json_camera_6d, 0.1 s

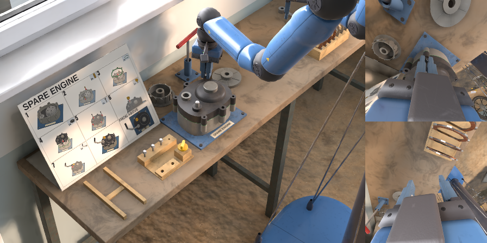R 421 -389 2147, 0 72 70, 97 17 -18, 64. L 81 -166 2015, -1 72 69, 94 23 -23, 9. Base. Camera 1402, 0 -72 -70
{"right": {"position": [0.421, -0.389, 2.147], "rotation": [0.250, -0.674, 0.695, 0.968, 0.173, -0.181], "gripper": 0.064}, "left": {"position": [0.081, -0.166, 2.015], "rotation": [0.330, -0.650, 0.684, 0.944, 0.233, -0.233], "gripper": 0.009}, "base": [0.000, 0.000, 0.000]}

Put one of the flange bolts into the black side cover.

{"right": {"position": [0.420, -0.389, 2.147], "rotation": [0.250, -0.674, 0.695, 0.968, 0.172, -0.182], "gripper": 0.064}, "left": {"position": [0.080, -0.166, 2.015], "rotation": [0.330, -0.650, 0.685, 0.944, 0.235, -0.232], "gripper": 0.024}, "base": [0.000, 0.000, 0.000]}
